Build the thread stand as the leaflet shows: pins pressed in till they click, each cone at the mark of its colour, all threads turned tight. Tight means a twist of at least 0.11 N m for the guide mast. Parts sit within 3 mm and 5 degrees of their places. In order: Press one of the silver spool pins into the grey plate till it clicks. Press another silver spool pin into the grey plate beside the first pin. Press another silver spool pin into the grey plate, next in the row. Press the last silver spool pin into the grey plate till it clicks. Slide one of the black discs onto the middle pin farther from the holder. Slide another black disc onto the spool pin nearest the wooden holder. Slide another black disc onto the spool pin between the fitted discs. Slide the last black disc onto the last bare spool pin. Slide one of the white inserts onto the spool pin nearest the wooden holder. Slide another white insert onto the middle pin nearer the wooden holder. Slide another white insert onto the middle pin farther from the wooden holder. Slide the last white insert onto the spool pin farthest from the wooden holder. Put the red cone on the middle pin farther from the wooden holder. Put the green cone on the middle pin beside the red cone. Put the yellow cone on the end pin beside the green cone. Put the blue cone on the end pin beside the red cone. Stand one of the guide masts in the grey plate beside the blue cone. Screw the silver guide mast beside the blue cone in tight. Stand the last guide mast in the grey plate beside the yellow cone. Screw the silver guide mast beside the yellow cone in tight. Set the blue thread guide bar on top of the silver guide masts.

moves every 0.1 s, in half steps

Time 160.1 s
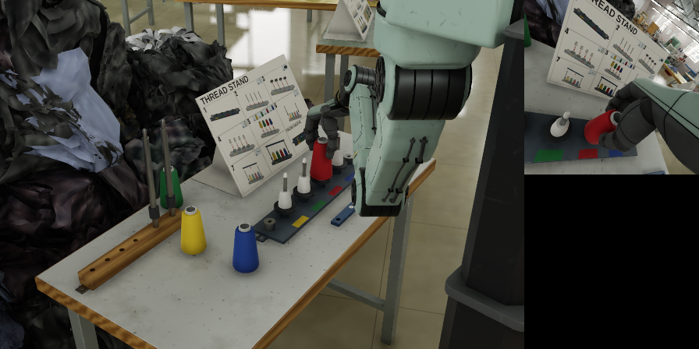C531 R544704621499600499451501587044t519521649i531583650m508584650r487551567e561674516

R500490500t500499500i500501500m500501500
R500478500t500495500i500505500m500506500r500500501
R500466500t500493500i500511500m500510500r500498505
R496452498t500493500i500512500m500511500r500499506
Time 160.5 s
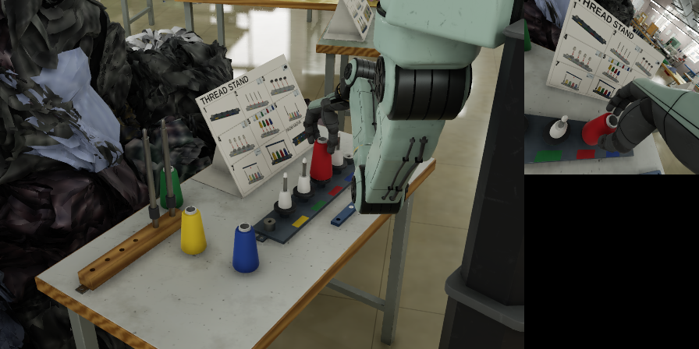C531 R544699621499600499451500587057t519516649i531591650m508592650r487550571e561673517

R488444497500498500500t500497500r500499506
R463450494500494500500t501500500r500499506
R437466488500490500500t500502500r500499505
R416482482500486500500r500499504
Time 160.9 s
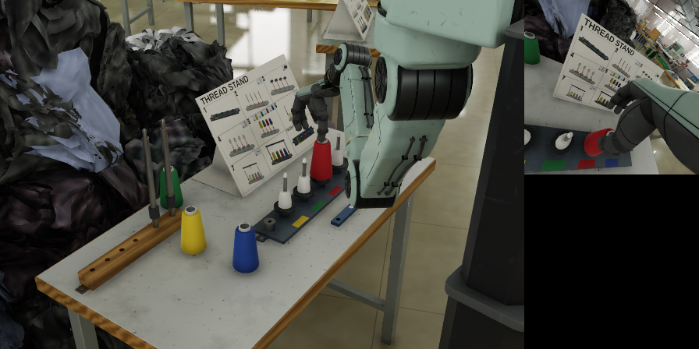C531 R534689619499600500446500584063t519515649i531597650m508597650r487549578e558671520

R401492480500484500500t500501500
R395500479500482500500
R395504479500480500500
R396508482499478502500
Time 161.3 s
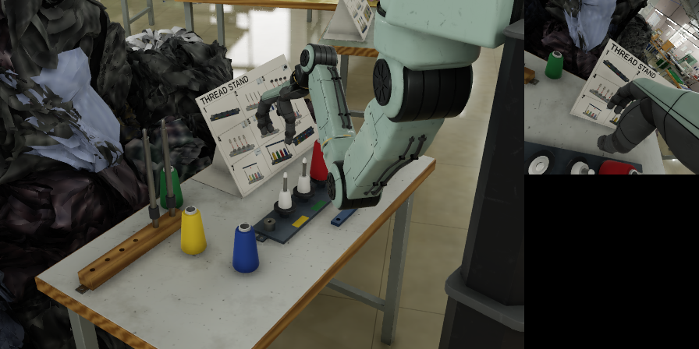C531 R511690614500600500435500576062t519515649i531597650m508597650r487549579e549671519

R396510482499476502500
R396512482500476500500
R396512482502476501500
R395512484502476501500
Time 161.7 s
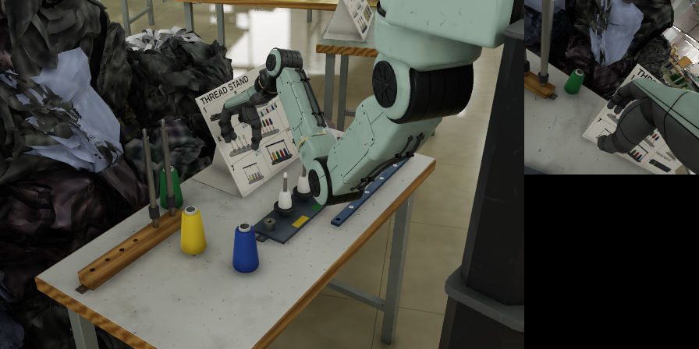C531 R488692610500600500422500562062t519515649i531597650m508597650r487549579e540668520

R397512484499476502500
R397514484499478502500
R396514486502480501500
R396516486502480501500
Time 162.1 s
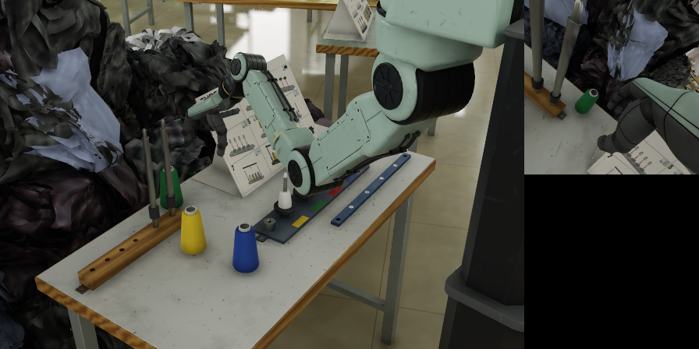C531 R464695607501600499412501548063t519515649i531597650m508597650r487549579e530663523

R399518485501482503500
R404520488501484503500
R416520491502488501500
R438518495501492503500
